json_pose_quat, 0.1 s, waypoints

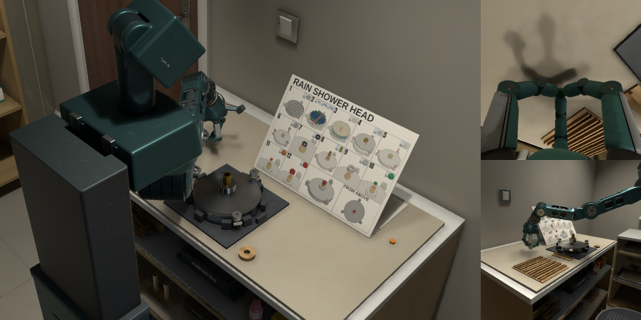R 581 393 43, 0 0 -100, -99 -17 0, 11, tips 0 -14 136, 12 7 136, -12 7 136. Base. Camera -505 -732 1171, 58 54 -61, 69 -72 3
{"arm": {"position": [0.581, 0.393, 0.043], "rotation": [0.001, 0.765, -0.644, 0.001], "gripper": 0.011, "thumb": [0.000, -0.014, 0.136], "index": [0.012, 0.007, 0.136], "middle": [-0.012, 0.007, 0.136]}, "base": [0.000, 0.000, 0.000]}

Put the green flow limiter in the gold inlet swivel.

{"arm": {"position": [0.581, 0.394, 0.067], "rotation": [0.002, 0.762, -0.648, 0.001], "gripper": 0.000, "thumb": [0.000, -0.013, 0.135], "index": [0.010, 0.006, 0.134], "middle": [-0.009, 0.005, 0.134]}}
